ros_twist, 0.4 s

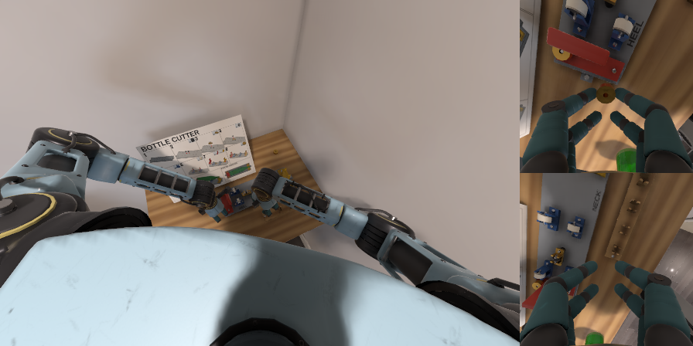R 308 41 130, 0 0 -100, -57 -82 0, 22, tips 19 -19 131, 19 19 131, -19 19 131, -19 -19 131. L 253 230 71, -1 0 -100, -55 -83 1, 22, tips 19 18 131, 19 -20 131, -19 -14 129, -19 13 130. Base. Camera 115 15 803, 44 10 -90, 22 -98 0

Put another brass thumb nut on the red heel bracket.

right_twist: {linear: {x: 0.000, y: 0.000, z: 0.000}, angular: {x: 0.00, y: 0.00, z: 0.00}}
right_gripper: {position: 0.022}
right_thumb: {thumb_x: 0.000, thumb_y: 0.000, thumb_z: 0.000}
right_index: {index_x: 0.000, index_y: 0.000, index_z: 0.000}
right_middle: {middle_x: 0.000, middle_y: 0.000, middle_z: 0.000}
right_ring: {ring_x: 0.000, ring_y: 0.000, ring_z: 0.000}
left_twist: {linear: {x: 0.017, y: -0.028, z: -0.030}, angular: {x: 0.00, y: 0.00, z: -0.09}}
left_gripper: {position: 0.007}
left_thumb: {thumb_x: 0.000, thumb_y: 0.000, thumb_z: 0.000}
left_index: {index_x: 0.000, index_y: 0.000, index_z: 0.000}
left_middle: {middle_x: 0.000, middle_y: -0.003, middle_z: 0.000}
left_ring: {ring_x: 0.000, ring_y: 0.000, ring_z: 0.000}
cmd_vel: {linear: {x: 0.000, y: 0.000}, angular: {z: 0.000}}
